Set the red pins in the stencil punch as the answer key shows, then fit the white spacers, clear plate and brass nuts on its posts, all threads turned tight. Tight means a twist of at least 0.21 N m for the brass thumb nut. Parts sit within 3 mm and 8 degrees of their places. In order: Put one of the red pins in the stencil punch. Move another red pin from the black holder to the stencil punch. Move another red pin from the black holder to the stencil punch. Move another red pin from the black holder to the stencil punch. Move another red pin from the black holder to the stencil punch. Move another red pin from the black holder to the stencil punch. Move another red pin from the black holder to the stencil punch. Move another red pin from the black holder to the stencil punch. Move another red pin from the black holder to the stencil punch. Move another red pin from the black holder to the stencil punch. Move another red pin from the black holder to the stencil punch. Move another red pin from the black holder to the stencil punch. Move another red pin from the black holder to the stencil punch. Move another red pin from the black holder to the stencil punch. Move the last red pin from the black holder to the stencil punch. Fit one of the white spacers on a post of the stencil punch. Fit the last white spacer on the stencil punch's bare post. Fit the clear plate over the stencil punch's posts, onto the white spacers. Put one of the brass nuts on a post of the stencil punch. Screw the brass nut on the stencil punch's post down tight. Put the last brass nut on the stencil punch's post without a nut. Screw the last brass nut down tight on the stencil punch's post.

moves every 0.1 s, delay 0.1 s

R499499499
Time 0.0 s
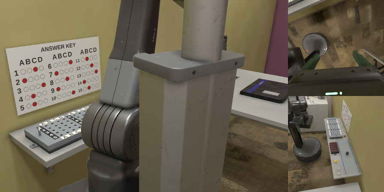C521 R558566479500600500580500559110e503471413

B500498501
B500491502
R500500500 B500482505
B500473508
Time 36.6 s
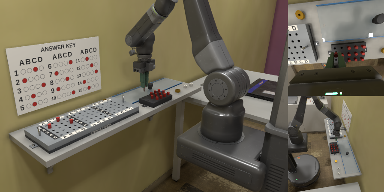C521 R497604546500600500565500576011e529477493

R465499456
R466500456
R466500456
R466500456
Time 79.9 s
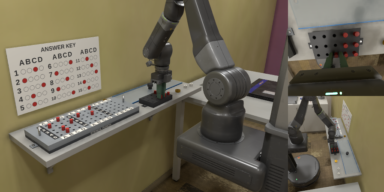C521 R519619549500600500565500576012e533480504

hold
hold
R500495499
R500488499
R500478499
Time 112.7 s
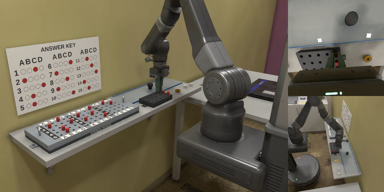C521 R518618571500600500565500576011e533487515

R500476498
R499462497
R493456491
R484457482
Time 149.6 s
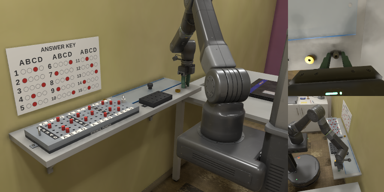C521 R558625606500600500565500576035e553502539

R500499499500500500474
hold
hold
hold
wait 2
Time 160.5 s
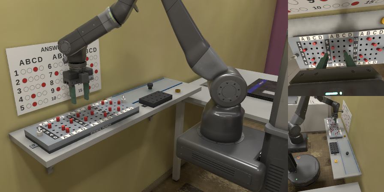C521 R436601493500600499565501576050e504485467

R531499546
R531499546
R531499546
R531499546
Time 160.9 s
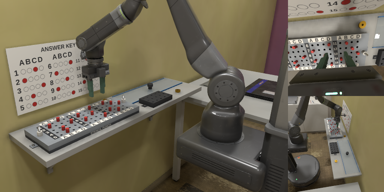C521 R449601513500600499565501576050e510482476

R531499546
R531500545
R531500545
R531499546
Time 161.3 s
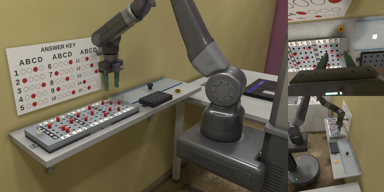C521 R463601532500600499565501576050e515482486

R531499546
R531499545
R530499545
R530500546
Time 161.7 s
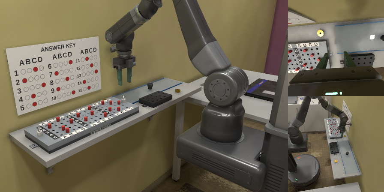C521 R476601551500600499565501576050e520483496

R530500546
R531501545
R531503544
R530506545
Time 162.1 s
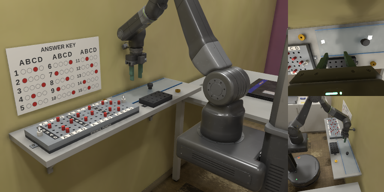C521 R489601571500600499565501576050e525486507

R529509544
R528514541
R524518535
R516517524
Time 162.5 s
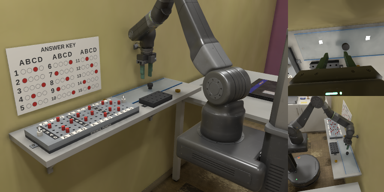C521 R502606590500600499565501576050e528493519

R509513512
R504505504
R501501500
hold
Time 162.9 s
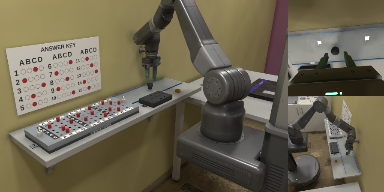C521 R507612597500600499565501576050e529498526

hold
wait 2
R499499497
R498499497
hold
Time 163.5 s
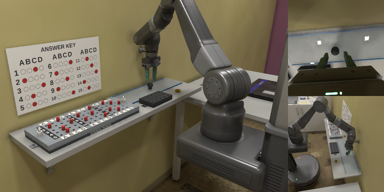C521 R507612597500600500565500576050e529498526

hold
hold
R500509499
R500518498
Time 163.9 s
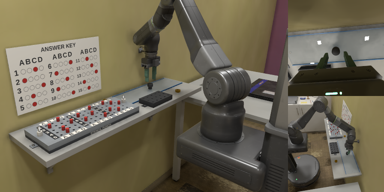C521 R507612596500600500565500576050e529498525

R500520498
R500514499
R500508499
hold
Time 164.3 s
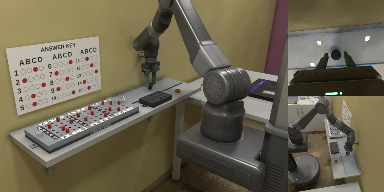C521 R507620596500600500565500576050e527501528

hold
R500499499500500500460
R500499499500500500460
R501499499500500500460
R501499499501500500460
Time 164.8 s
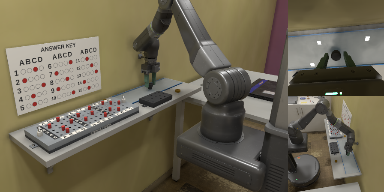C521 R506620596500600500565500576038e527502528

R500499499501500500469
hold
R500497499
R500490499
R500480498
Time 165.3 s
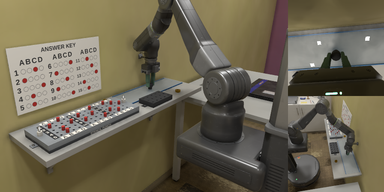C521 R507620596500600500565500576031e527501528

R497464492500500500500
R492453484
R484455472
R478464462
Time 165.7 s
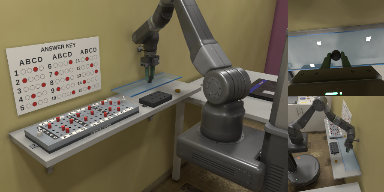C521 R505607594500600500565500576031e529494522

R474474456
R473481453
R473487451
R472491450
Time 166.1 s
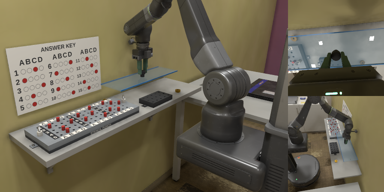C521 R494596576500600500565500576031e528485507

R471494450
R471496450
R472497450
R472497450
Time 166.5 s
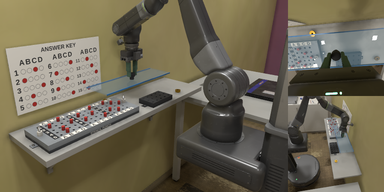C521 R481594556500600500565500576031e525480495

R472498451
R472498451
R472498450
R472498450
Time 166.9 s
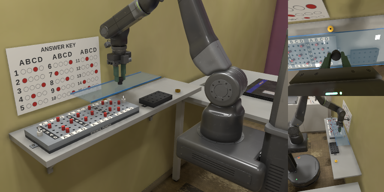C521 R469594535500600500565500576031e522478484

R472498451
R472499451
R472500451
R472502451
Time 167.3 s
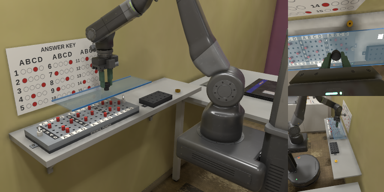C521 R456594514500600500565500576031e517478475

R473507453
R476511457
R483512469
R490510482
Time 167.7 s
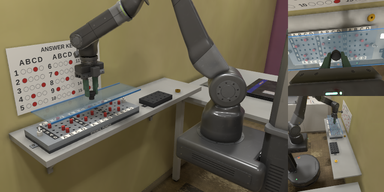C521 R444597494500600500565499576031e511481467

R496506493
hold
hold
hold
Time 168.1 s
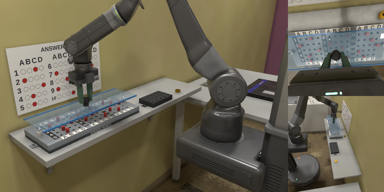C521 R440601489500600500565500576031e507483465

hold
hold
R503498501
R503498502
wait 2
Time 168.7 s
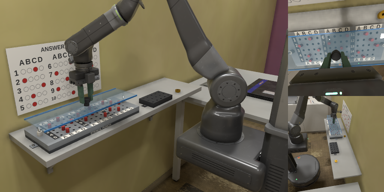C521 R441601490500600500565500576031e507482465

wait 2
R501499500
R501500500
R501502500
R501503500
R501504500
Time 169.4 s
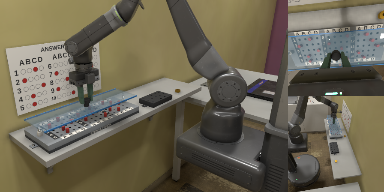C521 R441602490500600500565500576031e507483465

R502503500
R502503500
R502503500
R501504500
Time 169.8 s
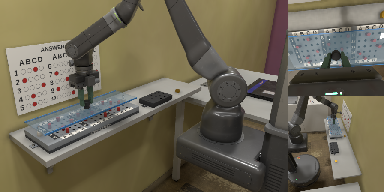C521 R441604490500600500565500576031e506484465

R501504500
R501503500
R501503500
R501502500
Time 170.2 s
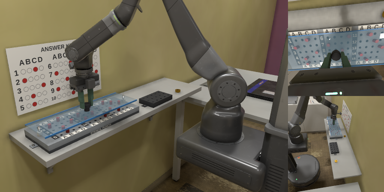C521 R441607490500600500565500576031e504485465

hold
R502499501
hold
hold
R502500500500500500516
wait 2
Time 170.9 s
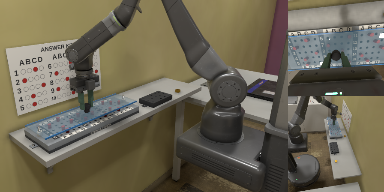C521 R441608490500600500565500576031e504485465

hold
hold
R501499500
R501495500
R501488500
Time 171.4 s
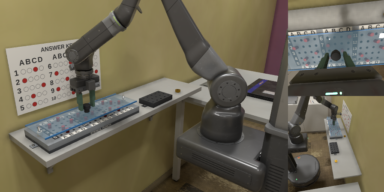C521 R441608490500600500565500576047e503485465

R505479503
R512471510
R521470520
R531478529
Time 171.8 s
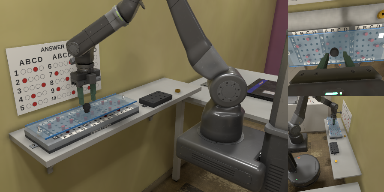C521 R443600492500600500565500576047e509482466

R538487536
R540493539
R540497539
R540499538
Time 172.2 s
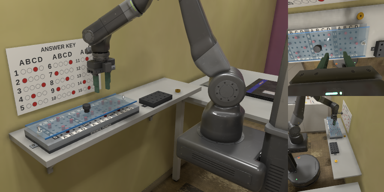C521 R457594505499600500565501576047e520476471

R540499538
R541499538
R541499538
R540500538
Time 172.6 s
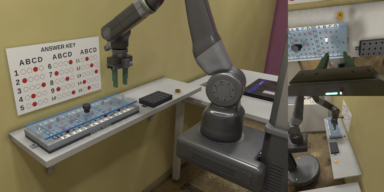C521 R475594521499600499565501576047e528473477

R540500539
R540499539
R540499538
R540501538
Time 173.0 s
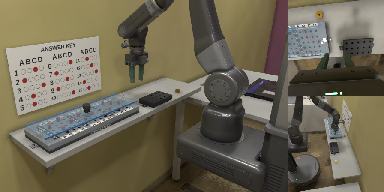C521 R492594538499600499565501576047e534472484

R540502538
R539504538
R539505538
R539508538
